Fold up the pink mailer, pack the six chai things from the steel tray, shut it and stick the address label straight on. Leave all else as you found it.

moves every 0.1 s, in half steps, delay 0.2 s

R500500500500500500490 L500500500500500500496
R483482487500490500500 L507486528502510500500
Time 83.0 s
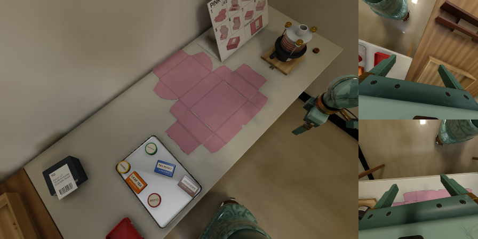C567 R612672315499600500438500421110e656571280 L447650139500600500439500421110e486573082

R458456468500474500488 L518468575506524500497
R440436455500462500500 L524454607510532503500
R435432448500458500490 L528450620510536503496
R433432448498458500500 L528448620510538503500
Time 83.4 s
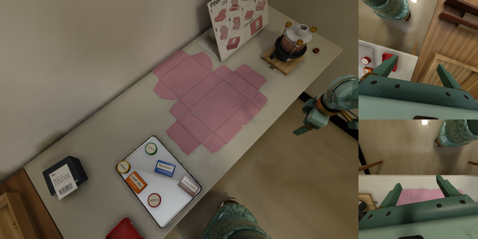C567 R607666310499600501448500415090e657568281 L450646148500600502430502428103e485575084

R433434448498460500490 L528450616510536501496
R433430446498458500500 L528448618510536501500e476530583
R435432448498458500490 L528450616510536501497e477526591
R433432448498458500500 L528450618510538503500e477518595
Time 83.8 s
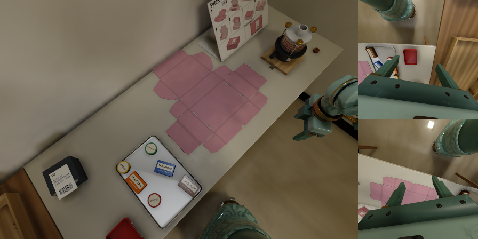C567 R593652300499600501476500403070e655562284 L456635173500600510414505449095e480581098

R433432448500458500490 L528450616510536503496e479508597
R433434448500458500500 L528450616510536501500e483502601
R431432448498458500490 L530448618510538501497e486496605
R433432448498460500500 L528448616510536503500e492492606
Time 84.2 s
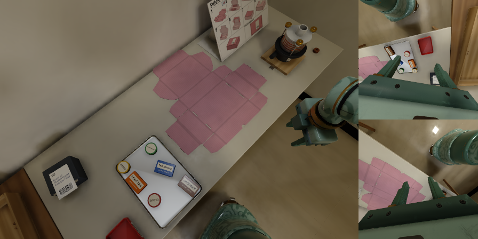C567 R579637289499600501506501400050e651565286 L461625198503599516404507474088e475585117

R433432448500458500490 L528448616510536503496
R433434448500458500500 L530450614510536501500
R433432446498458500490 L532448616512536501496
R433432448498460500500 L530448616512536503500e518472607
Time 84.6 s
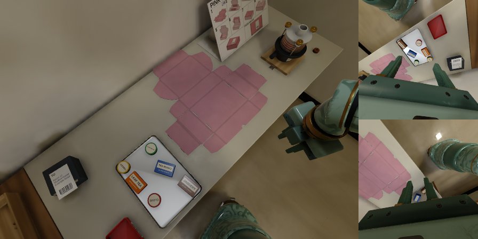C567 R565623278499600501536501407030e639573289 L467614222507598521400507502081e473583140

R433432448500460500490 L530450616512536503497e528468608
R435432448500460500500 L530450616512536503500e532458608
R435430448498458500491 L528448614512536503496e538448606
R435432448498458500500 L528448614512536503500
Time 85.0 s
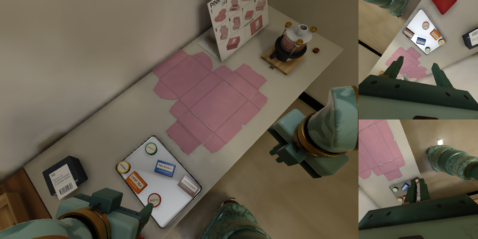C567 R551609267500600501562501421009e618573294 L474604247512596525404505529074e476577163

R435432448500460500500e395436511 L528450614512534503500
R450448461500470500500e422444506 L524462585508526502500
R477474483 L512482539
R496494494
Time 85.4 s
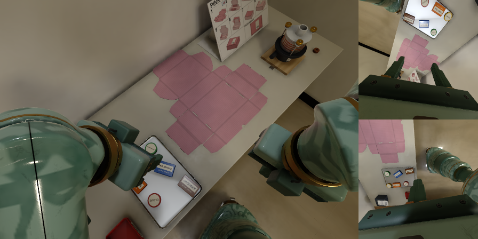C567 R537595257500600501582501443000e595564297 L480593271519594528415501553070e486562186

L498500498504498500500
hold
hold
hold
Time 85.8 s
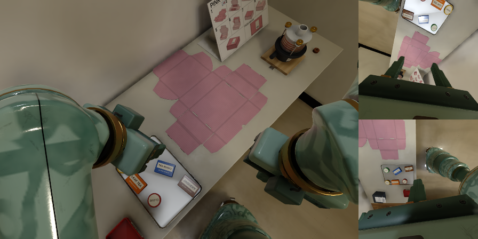C567 R536593256500600500584500445000e591560297 L480592273519594529416500555070e489558190

Re502486504
Re505464512
Re507446516
Re505438514
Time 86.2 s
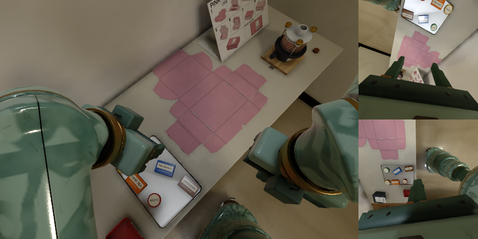C567 R536594256500600500583500445000e591559298 L480592273519594529416500555070e489558190

Re501434510
Re502432508
Re504434506
Re500436502
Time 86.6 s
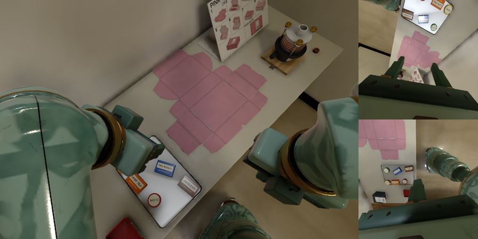C567 R536594256500600501583500445000e592547301 L480592273519594529416500555070e489558190

hold
hold
hold
hold
